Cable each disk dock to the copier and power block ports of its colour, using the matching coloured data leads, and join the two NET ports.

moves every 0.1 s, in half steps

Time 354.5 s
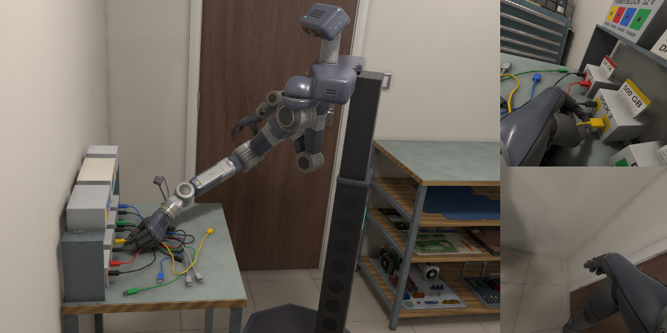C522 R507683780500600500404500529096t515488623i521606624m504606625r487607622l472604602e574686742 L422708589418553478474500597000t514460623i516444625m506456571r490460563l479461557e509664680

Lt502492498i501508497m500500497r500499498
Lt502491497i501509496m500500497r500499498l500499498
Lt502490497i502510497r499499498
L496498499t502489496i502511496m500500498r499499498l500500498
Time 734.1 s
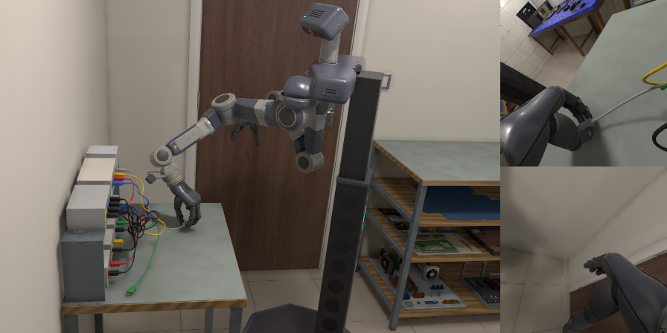C522 R507683780500600500404500529096t515488623i521606624m504606625r487607622l472604602e575686742 L460709628499600500406500535010t516466624i524442625m507441625r490457556l478458551e487624686

L490512486503468499500e470506455
L495514485500474500500e476508461
L500514489
L504508495
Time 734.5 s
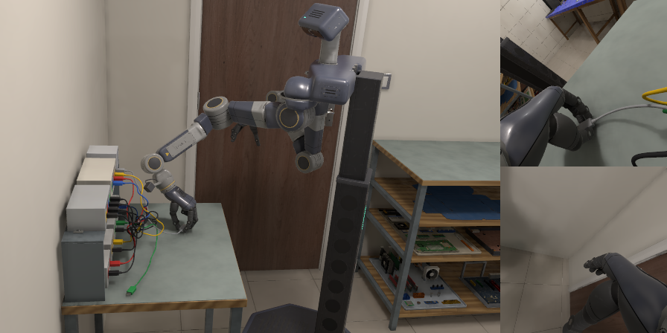C522 R506683780500600500404500529096t515488623i521606624m504606625r487607622l472604602e574687742 L459712625500600500401500517010t516466624i524442625m507441625r490457556l478458551e481626678

L503504499
L503500499
hold
hold
hold
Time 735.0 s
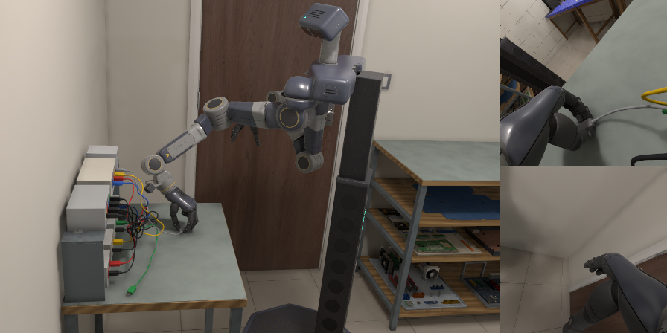C522 R506683780500600500404500529096t515488623i521606624m504606625r487607622l472604602e574687742 L459713625500600500401500517010t516466624i524442625m507441625r490457556l478458551e481626678

hold
L501500498
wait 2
Lt502483495i498509497m499508497
Lt501492498i499504499m499504499
Lt500501500i500499500m500499500
Lt500502500i500498500m500498500
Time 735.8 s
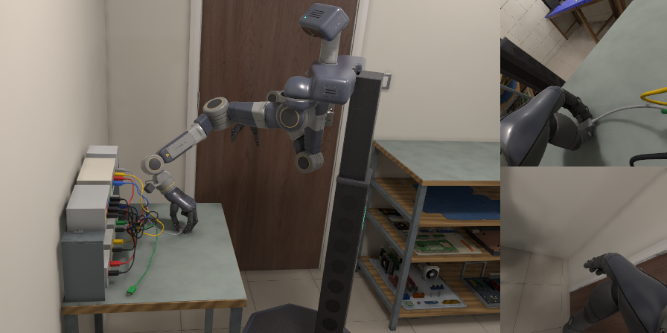C522 R506683780500600500404500529096t515488623i521606624m504606625r487607622l472604602e574687742 L459713625500600500401500517011t516467624i524442625m506441625r490457556l478458551e481626678

Lt500503500i500497500m501497500
Lt500504500i500496500m500496500
Lt500505500i500493500m500496500r500501502l500501501
Lt500505500i500493500m500496500r500500504l501502505
